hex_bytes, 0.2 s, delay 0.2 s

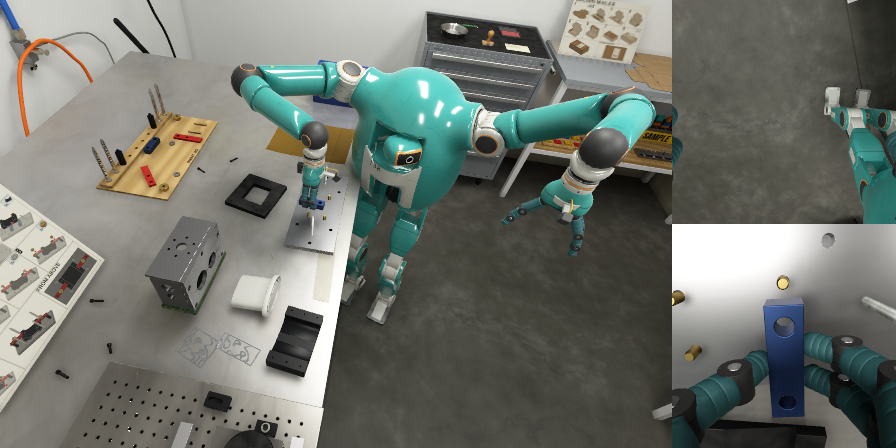R -10 817 812, 0 100 -1, -24 -1 -97, 17, tips 0 -16 146, 12 18 147, -12 18 147. L 505 612 542, 0 100 -1, -87 1 50, 126, tips 0 75 145, 12 -74 147, -12 -74 147. Base. Camera 1804, 6 75 66, 100 -8 0

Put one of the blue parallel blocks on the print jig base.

8098048267F48137F1FB78008008008007EB7F4800800800800800800800800800000800800800800800800800800800800800800
